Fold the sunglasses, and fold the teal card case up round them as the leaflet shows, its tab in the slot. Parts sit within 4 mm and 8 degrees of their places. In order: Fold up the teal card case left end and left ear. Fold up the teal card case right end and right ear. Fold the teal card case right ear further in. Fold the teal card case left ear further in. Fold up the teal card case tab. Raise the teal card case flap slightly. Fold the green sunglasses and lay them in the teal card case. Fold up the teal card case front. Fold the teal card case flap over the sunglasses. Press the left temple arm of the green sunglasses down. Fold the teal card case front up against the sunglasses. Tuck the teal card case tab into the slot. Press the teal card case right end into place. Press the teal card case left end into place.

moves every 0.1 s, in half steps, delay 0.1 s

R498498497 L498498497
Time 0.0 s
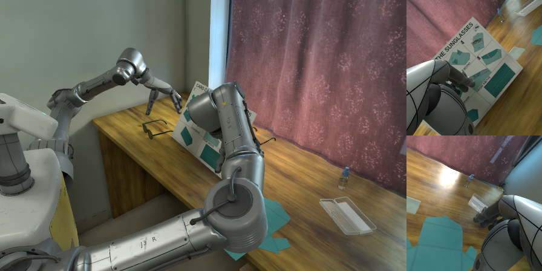C530 R525635446500600500596500527104t509490633i525612635m507613635r489613631e513594352 L460634532500600500404500473104t509510633i525388635m507387635r489387631e362630536

B502497505
B506490518
B512480535
B517471550
B522465560
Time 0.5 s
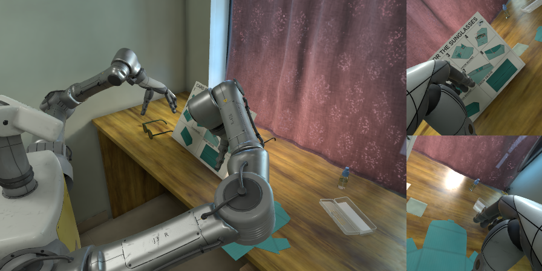C530 R524634451500600500594500534104t509490633i525612635m507613635r489613631e518595356 L454634533500600500406500466104t509510633i525388635m507387635r489387631e357630532

B524462565
B524463565
B521466561
B517472550
B512480535
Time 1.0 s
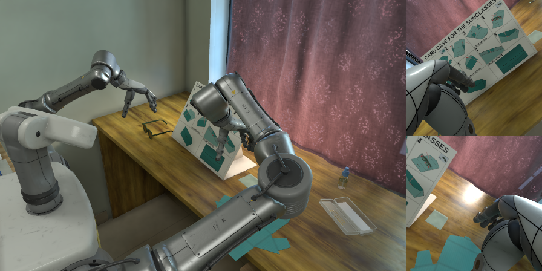C530 R523635467500600500584501555104t509490633i525612635m507613635r489613631e538594373 L435634530500600500417500445104t509510633i525388635m507387635r489387631e341630507

B506490518
hold
R498498499 L498498499
hold
hold
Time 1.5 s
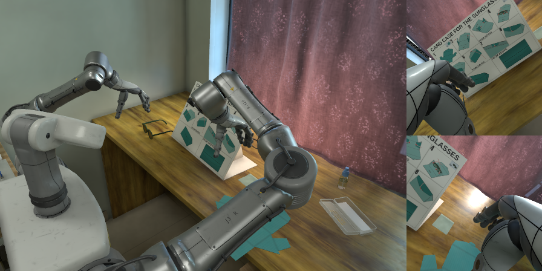C530 R521634471500600500581500559104t509490633i525612635m507613635r489613631e542594379 L431634530500600500419500441104t509510633i525388635m507387635r489387631e337631499

hold
hold
hold
hold
E488501
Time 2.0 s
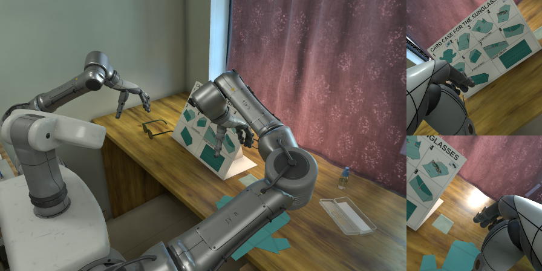C530 R521635470500600500581500559104t509490633i525612635m507613635r489613631e542594379 L431634530500600500419500441104t509510633i525388635m507387635r489387631e337630499

E461502
E427504
E398505
E384506
E389506
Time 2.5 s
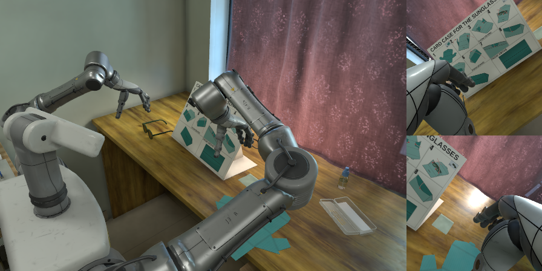C530 R522635470500600500581500559104t509490633i525612635m507613635r489613631e542594379 L431634530500600500419500441104t509510633i525388635m507387635r489387631e337630499

E413505
hold
hold
hold
hold
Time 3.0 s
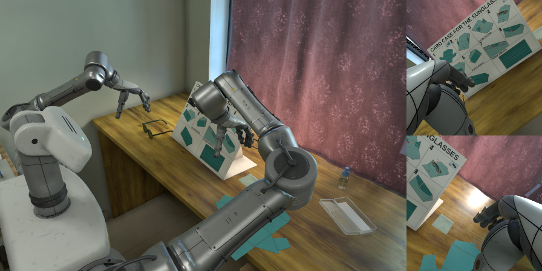C530 R522635470500600500581500559104t509490633i525612635m507613635r489613631e542594379 L431634530500600500419500441104t509510633i525388635m507387635r489387631e337630499

hold
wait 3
Li498500500m499510500r500504501
Li495500500m498537491r499525499
Li493500500m499558467r499561478
Li494500500m501548451r500561450
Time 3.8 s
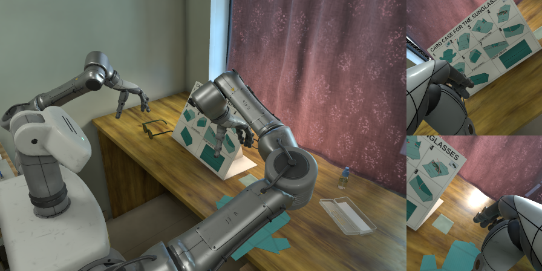C530 R521635470500600500581500559104t509490633i525612635m507613635r489613631e542594379 L431634530500600500419500441092t509510633i521388635m505417630r488407631e337630499

Lr502534446
Lm501506484r501508466
Lm501502493
Lm500501495r501500496
Lm500500496
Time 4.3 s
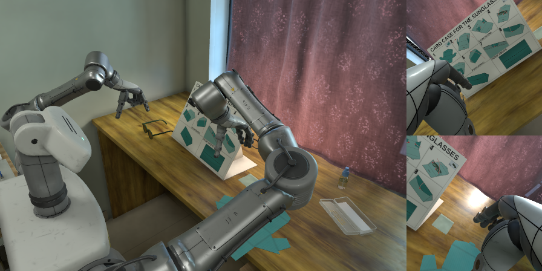C530 R521635470500600500581500559104t509490633i525612635m507613635r489613631e542594379 L431634530500600500419500441073t509510633i517388634m507453583r489457572e337630499

Rm500499500 Lr500500499
Ri498500500m499487501r500493501
Ri495500500m498454486r499465497
Ri493500499m499444464r500436470
Ri494500499m501456452r500443450
Rm501482466r503473449
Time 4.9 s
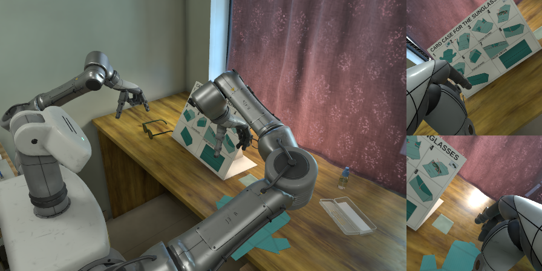C530 R521635470500600500581500559082t509490633i520612635m505565619r486570624e542594379 L431634530500600500419500441074t509510633i517388634m506453580r489457571e337630499

Rr501495471
Rm501498493
Rm501500495r500501497
hold
Rr500500499
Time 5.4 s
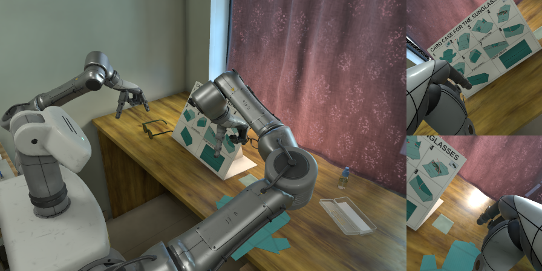C530 R522635470500600500581500559073t509490633i516612634m507547582r489543572e542594379 L431634530500600500419500441074t509510633i517388634m506453580r489457571e337630499

hold
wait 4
R509518484502494501500t501503501i500497502 Lt501497501i500502501
R519540472503488502500i500494502 Li500505501
R527548465505486503500t501505501 Lt500497501i500506502
R525548464504486505500t500507502i500491502m500500499r500500499 Lt500491502i500511502m500500498r500500499
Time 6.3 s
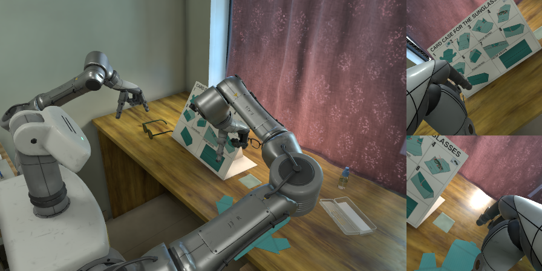C530 R523639468499600501578500562070t509492634i517609635m507547580r489543571e546598375 L431634530500600500419500441070t509508634i517390635m506453580r489457571e337630499

R523546467502486504500t500500499i500499500m500499500r500500501 Lt500498500i499503500m501500500r500500501
R522546469503486502500t500501499i499498499r500500501 Lt500498499i499501499m500500501r500500501
R523548467503486502500t501503499i500499499 Lt500500499i500500499m500500501
R524548465503486502500t501504500i500496500 Lt500498499i500503499
R523546467504486505500t501505500i500496500 Lt500496500i500504500
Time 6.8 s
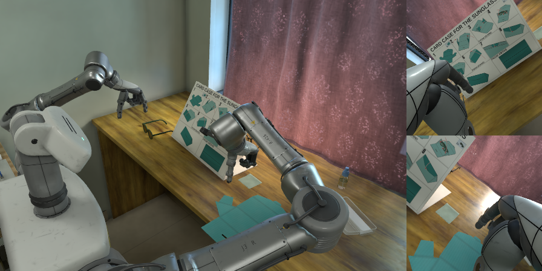C530 R530652460496600503569500572061t510497634i516602636m507547580r489543572e555608362 L431634530500600500419500441061t510503634i516398636m507453581r489457572e337630499

R523546467504486505500t501506500i500494500 Lt501496500i500504500
R523548467503486502500t501506500i500496500 Lt501495500i500504500
R524548468503486502500t501505499i500496498 Lt501496500i500504499
R524546468504486505500t501505498i500496497 Lt501496500i500504498
R523546467504486505500t501505496i500495496 Lt501495499i500504497
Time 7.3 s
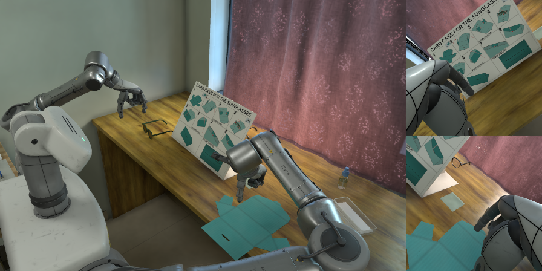C530 R536665451493600506559499581048t511506634i516595635m507547580r489543572e560618348 L431634530500600500419500441051t511496634i516405635m507453581r489457572e337630499

R522548469503486502500t501505495i500495495 Lt501495498i500504496
R520548470503488502500t501504495i500495495 Lt501495496i500504496
R518552474503490502500t501504495i500496495 Lt501496495i500504496
R515560479503490502500t501504495i500496495 Lt501496495i500504495
R510570485t501504497i500498498 Lt501496495i500504496
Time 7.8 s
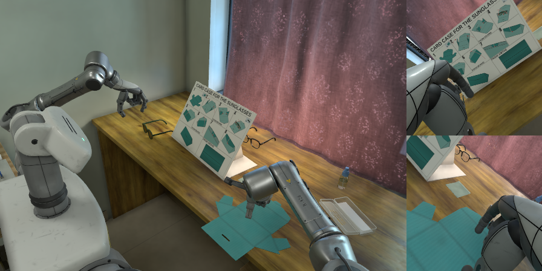C530 R542681444489599508548498588034t514515626i516585626m507547580r489543572e562630333 L431634530500600500419500441038t513487629i516413628m507453581r489457572e337630499

R504572491t500506501i501493500m500500498r500500498 Lt501494497i500502500
R499546497t500499502i500499499m500501500r500500499 Lt500492499i501507499m500500497r500499497
Rt500500499i500502500 Lt500501501i500500499m500500499r500500499
R499498497t500504499i500497498m500500499r500500499 Lt500501500i500498500m500500501
Rt500500498i499501499m499500500r500500501 Lt500497499i500503499m500500499r500500499
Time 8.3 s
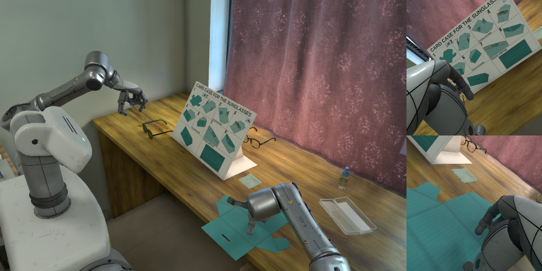C530 R543693442489599508547498588031t514518625i517582624m507547580r489543571e561636332 L431634530500600500419500441028t514481626i517419625m507453579r489456570e337630499

R499498497t500501500i500498500 Lt500500498i500499499m500500501r500500501
Rt500498498i500503500m500500501 Lt500499499i500501499m500500501r500500501
Rt500499499 L501496496t500502499i500497500
R498496496 L499494494
hold
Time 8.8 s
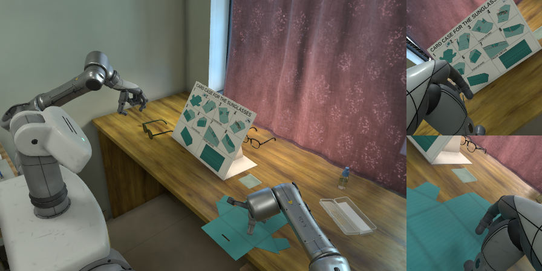C530 R543693442489599508547498588029t514519622i517582624m507547580r489543572e561636332 L431634529500600500419500441030t514481624i517418625m507453580r489457571e337630499

Lt500501500
hold
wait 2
L504502498
L510506500499500497500
Re500502500 L518512503498498496500e512510508
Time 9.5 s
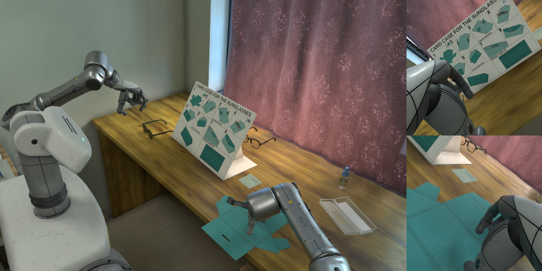C530 R543692442489599508547498588030t514519622i517583623m507547580r489543572e561636332 L431634529500600500419500441032t514483624i517417625m507453580r489457571e337630499

L525518505496498495500e516516511
L534524507497500493500e518520513
L544530506496500492500e526518515
L553534505496500492500e529524518
L562538502495500489500e534522518
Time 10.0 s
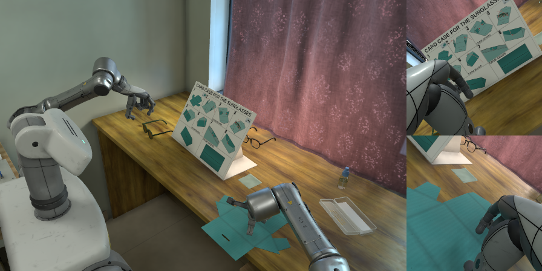C530 R543692442489599508547498588030t514519622i517583623m507547580r489543572e561636332 L440640531505600496420501441032t514483624i517417625m507453580r489457571e341634502

R499502497 L572544498495500489500e541528521
L581544495495502489500e549526524
L590548487495504489500
L597548479497506491500e562528526
L604548470497508491500e565522526
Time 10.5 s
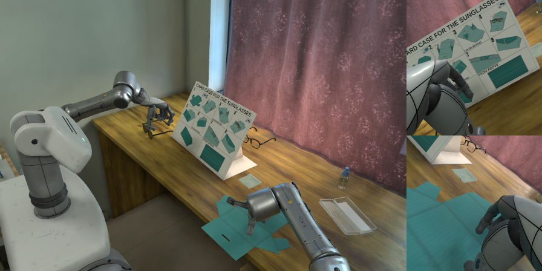C530 R543692442489599508547498588030t514519622i517583623m507547580r489543572e561636332 L460652531512599491419504442032t514483624i517417625m507453580r489457571e353640508

L608548460500512490500e571518524
L609546451501514491500e576516523
L607544443500514493500e579504523
L605542436502516494500e578500520
L599540430505518493500e581496517
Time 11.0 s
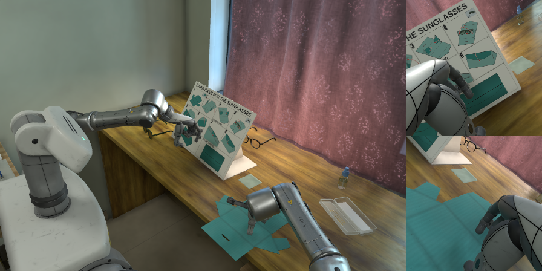C530 R543692442489599508547498588030t514519622i517583623m507547580r489543572e561636332 L489665520516598488414508450032t514483624i517417625m507453580r489457571e372642514

L591538424506518495500e580488514
L582538423508520496500e577480512
L572536424507520497500e576474509
L562534428508520498500e571474506
L551534433510520500500e567474502
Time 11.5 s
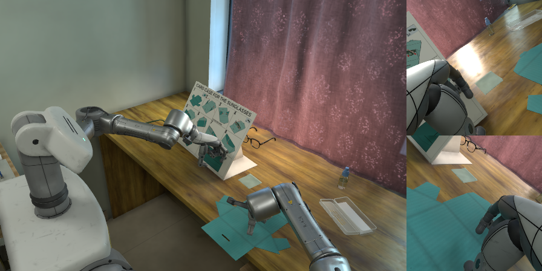C530 R543692442489599508547498588030t514519622i517583623m507547580r489543572e561636332 L512676501517598490407513467032t514483624i517417625m507453580r489457571e393638518

L539532440509520501500e560468500
L529528447509518501500e554468499
L522524454509516501500e546470497
Re500502500 L516522463509514501500e541472497
L510518471506512502500e534474497
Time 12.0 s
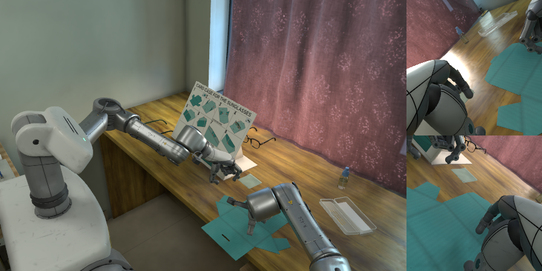C530 R543692442489599508547498588030t514519622i517583623m507547580r489543572e561636332 L523685486514599497402513484032t514483624i517417625m507453580r489457571e408629518

L506516477506508502500e528478498
L503510485506506502500e521484498
L502506489e517488497
L500504493500502500500e507498500
L499498497500502500500
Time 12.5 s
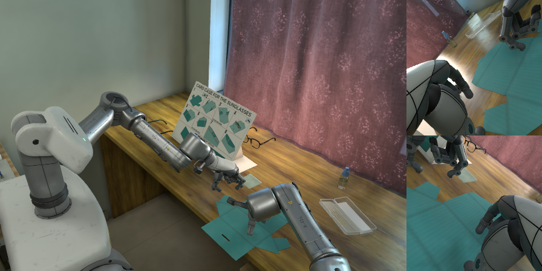C530 R543692442489599508547498588030t514519622i517583623m507547580r489543572e561636332 L525689482512599501401512492032t514483624i517417625m507453580r489457571e414624517

hold
hold
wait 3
L498500499
hold
L498498499
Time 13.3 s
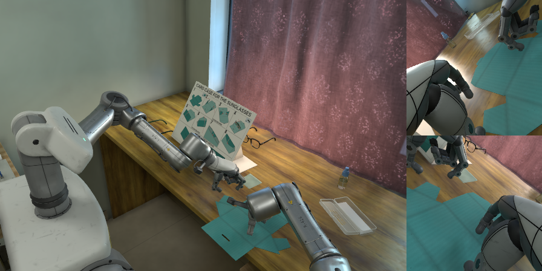C530 R543692442489599508547498588030t514519622i517583623m507547580r489543572e561636332 L525689481512599501401512493032t514483624i517417625m507453580r489457571e414624517

hold
hold
R500512500 L498508499
R500528500 L498520499
R500532500 L498526499
R500524500 L498522499
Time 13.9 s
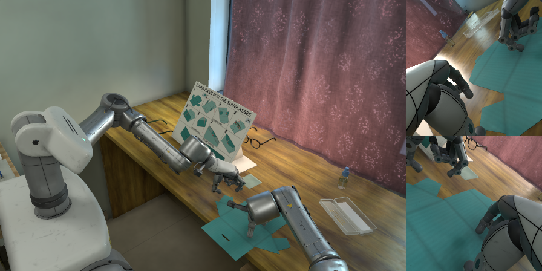C530 R543696442489599508547498588030t514519622i517583623m507547580r489543572e561638332 L525692482512599501401512493032t514483624i517417625m507453580r489457571e414625517

R499512497 L498512499
R498510496 L498504499
hold
hold
R498508499t500499502 L500508500502500501500
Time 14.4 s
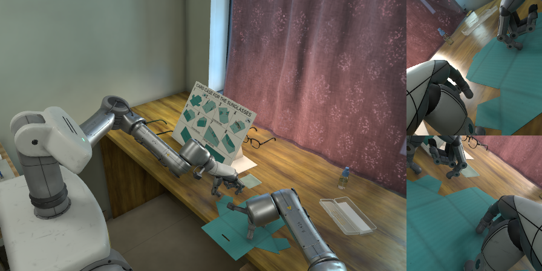C530 R543698442489599508547498588030t515519621i517583623m507547580r489543572e561639332 L524695481512599501401512493032t514483624i517417625m507453580r489457571e415628517

L502516501
R498506499t500499503 L504512498
Ri499499501 L505506493
L506506492
L507506490t500499501
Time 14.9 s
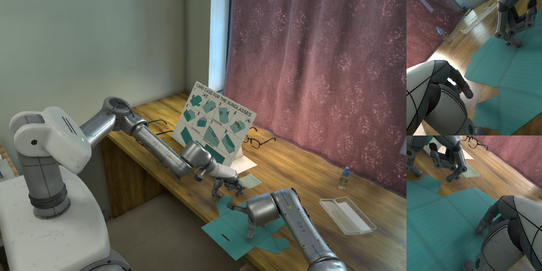C530 R543697442489599508547498588030t515519622i516583624m507547580r489543572e561639332 L525696481512599502401512493033t514483623i517417625m507453580r489457571e416629517

L507504490
Ri500500499 L507504490t500498501
L504506491
Rt500498502 L501504491
L501494496t501496501
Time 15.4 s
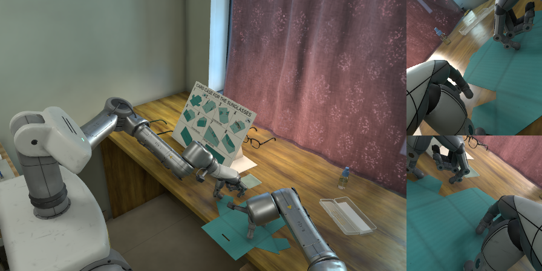C530 R543697442489599508547498588030t514519622i516582623m507547580r489543572e561639332 L526696480511599502401511493034t514484623i517417625m507453580r489457571e418629516

L501484496
L502474494
L504468491t501495500
L510460485
Re499508497 L515454479t501495499e522468496
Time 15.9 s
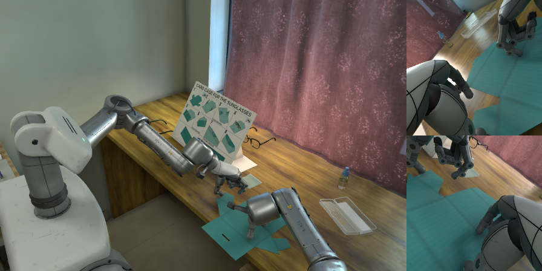C530 R543697442489599508547498588030t514519623i516582623m507547580r489543572e561639332 L527691479512599502401512493033t514484625i517417625m507453580r489457571e418627516

L520456470500498500500
L526462467500496500500t501494499
L532474464496486499500
L535486463492476497500
L532502461488472496500
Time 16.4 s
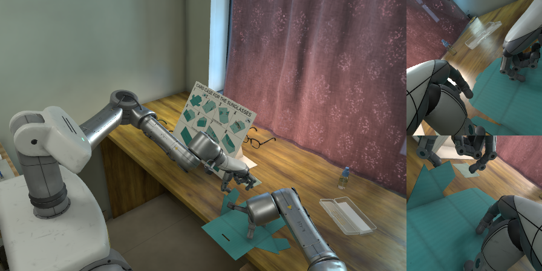C530 R543697442489599508547498588029t514519623i516582623m507547580r489543572e561638332 L533681471512599500402512486031t514482623i517417625m507453580r489457571e425621514

Rt499497501 L525514461482472495500
L515524464478474492500e524548490
L506532470478476492500t500501499e513554492
L504538473487482494500e510552492
L503542475495492497500t500502500e515548489
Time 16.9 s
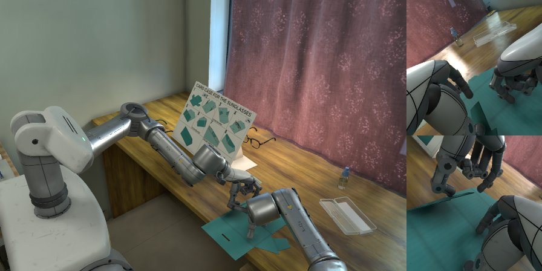C530 R543697442489599508547498588030t514519622i516582623m507547580r489543572e561638332 L538687462518598487408511461028t515479623i517417625m507453580r489457571e433632511

L501540484498498499500t500502500e511536491
L501532491t500502501
L499520497t500502501
Rt499497502 Lt500502501
Lt500503501
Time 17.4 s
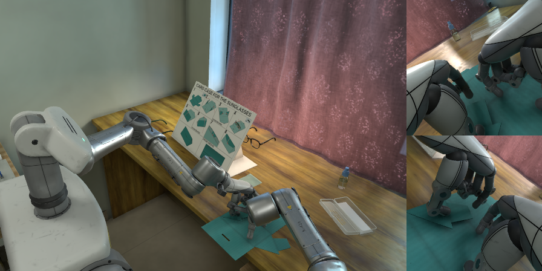C530 R543697442489599508547498588030t514519622i516582623m507547580r489543572e561639332 L539695459519597486409512460030t515481622i517417625m507453580r489457571e435640510

Lt499503502
Lt499504502
hold
hold
Rt499496502 Lt499505502
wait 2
Lt499506502
L498502499t499506503
L496484502
L494462505t499507502
L488444514503500499500t500501500
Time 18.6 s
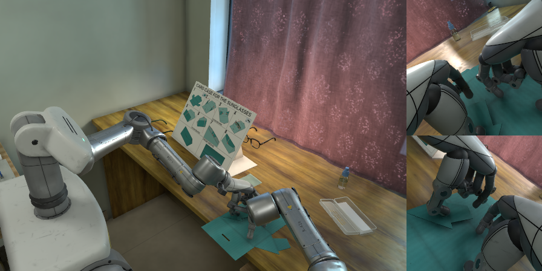C530 R543697442489599508547498588030t514519622i516582623m507547580r489543572e561639332 L539694459518597486409511460033t514484625i517417625m507453580r489457571e435639510

L480436518506500502500t501497498e485444511
L476430517508502506500e483430510
Re498510499 L475430512509506508500e487430505
L484454506t500499500
L494482501
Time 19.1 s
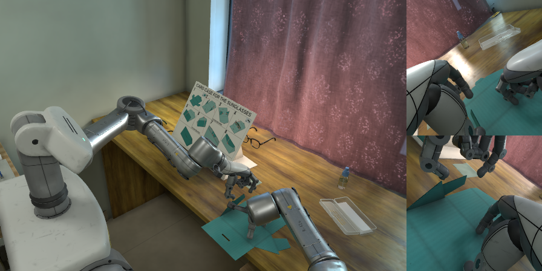C530 R543697442489599508547498588030t514519623i516582623m507547580r489543572e561639332 L534677463515598491408511462033t514483624i517417625m507453580r489457571e431624512

L498498499
hold
Rt499496502
hold
R498504496t499493504i500502502
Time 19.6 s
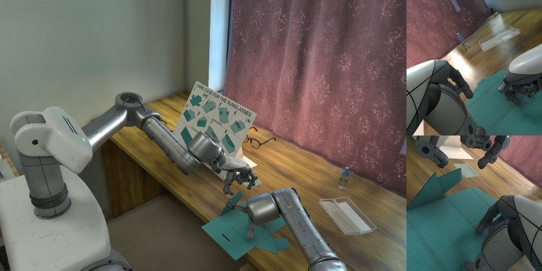C530 R543697442489599508547498588030t514519623i516582623m507547580r489543572e561639332 L533675464514599491408510462032t514483624i517417625m507453580r489457571e430622513

R498490496
R506476492 L500502490501504503500
R531470480502494494500t499495501 L503514463497514508500t500497500i500503499m500500499r500500499
R557472464504486488500t501503498 L505534443494520513500t500499499i499500499m500500499r500500501
R575482452506482485500t501505498 L503562453496514509500t500498500i500502500r501500500
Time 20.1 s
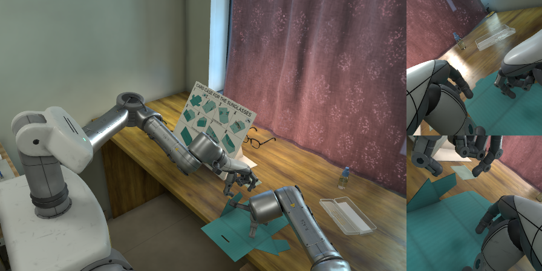C530 R546693440490599508545497589038t513512626i516584625m507547580r489543572e561636329 L533677461511599490406507467031t514482624i517417624m507453580r489457571e432622512

R581490449506482485500 L503580475499508504500t500501499i500499500m500500501r500500501e521546490
R578494454506482485500t500505500i500496500m500500499r500500499 L498576492499504502500e509550494
R565502462505486486500t500501499i500500499m499500500r500500499 L498560499e503548495
R538518477t500501501i500498500m500500499 L496546499e503536495
R512528489499498497500t500498500i500502500m500500501r500500501 L497530501e502524497
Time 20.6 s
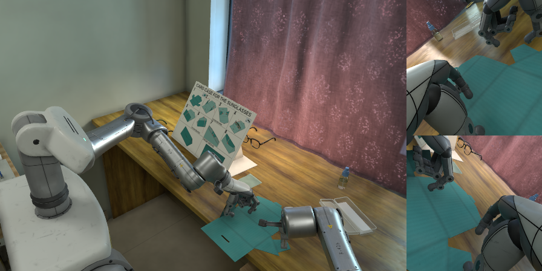C530 R566691429502599512529488595030t514518624i516582625m506547580r489543571e561633313 L534694454505599487403502474031t514482623i516417624m507453581r489457572e437633510

R499518497t500499499i500501500 L499514502
Lt500499501
R499500502t500500499
Lt500499502
hold
Lt500498502
R499498502 Li500499501
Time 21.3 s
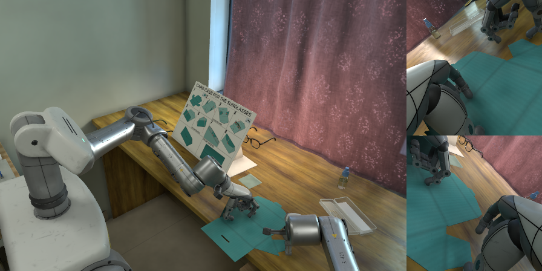C530 R568695427504599512528488595032t514517623i516584625m507547581r489543572e560635312 L534697454505599487403502474031t514483622i516417623m507453581r489457572e437635509

R498498503 Lt500498503
hold
hold
R499508494 L497512501
R498516489
R497512493
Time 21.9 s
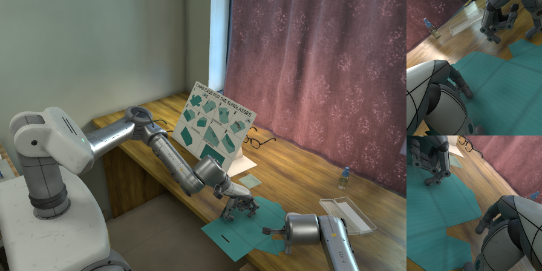C530 R568695427504599512528488595032t514517623i516584625m507547581r489543572e560635312 L534697454505599487403501474031t514482622i516417624m507453581r489457572e437634509

R495504504
R492504509
R492504509
R492504509
R492504509t500500501
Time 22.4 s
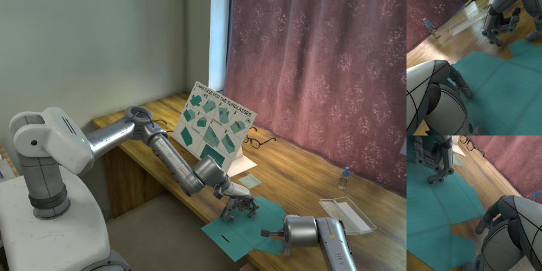C530 R567697427504599511528488595032t514517623i516584625m507547581r489543572e560636312 L534697454505599487403501474031t514481622i516417624m507453581r489457572e437634509

R493504507
R492502504t500501502 Li499500500
R493494503t500502502
R493484503t500503501
R494474505
